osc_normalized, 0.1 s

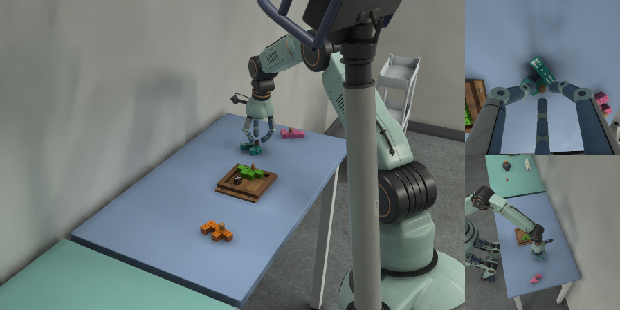R 558 -183 854, 10 -3 -99, -15 -99 2, 25, tips 0 -21 147, 18 10 147, -18 10 147. Base. Camera -441 904 1608, 63 -61 -49, -70 -72 0

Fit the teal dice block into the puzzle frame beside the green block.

[-0.001, 0.000, -0.026, 0.008, 0.022, 0.000, 0.78, 0.000, 0.000, 0.000, 0.000, 0.000, 0.000, 0.000, 0.000, 0.000, 0.000, 0.000, 0.000]
